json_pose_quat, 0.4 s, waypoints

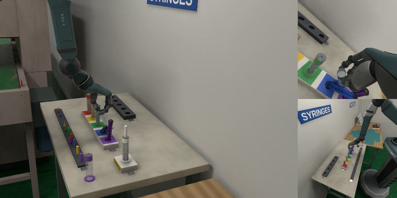R 503 -153 113, 3 -1 -100, 93 -36 4, 2, tips 13 37 123, 32 62 127, 6 46 120. Base. Camera -145 -1120 597, 64 69 -34, 74 -67 3
{"arm": {"position": [0.503, -0.153, 0.113], "rotation": [0.014, 0.824, 0.566, 0.011], "gripper": 0.002, "thumb": [0.013, 0.037, 0.123], "index": [0.032, 0.062, 0.127], "middle": [0.006, 0.046, 0.120]}, "base": [0.000, 0.000, 0.000]}

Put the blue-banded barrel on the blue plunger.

{"arm": {"position": [0.503, -0.153, 0.100], "rotation": [0.016, 0.825, 0.565, 0.011], "gripper": 0.000, "thumb": [0.021, 0.061, 0.112], "index": [0.019, 0.034, 0.115], "middle": [0.005, 0.043, 0.118]}}
